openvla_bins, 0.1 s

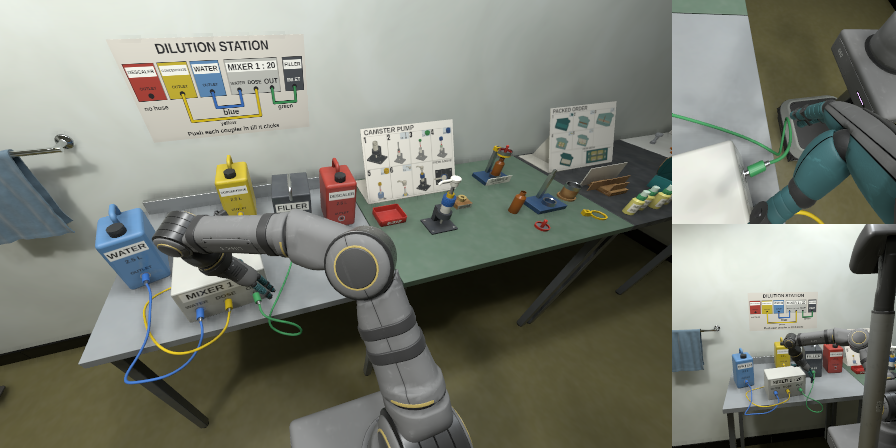R -206 126 619, -20 31 93, 83 56 -2, 81, tips 13 -31 89, 20 103 98, 4 106 101. Base. Camera 658, 0 -76 -65

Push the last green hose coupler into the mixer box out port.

127 128 133 125 133 140 255 128 128 128 128 128 128 128 128 128 128 128 128
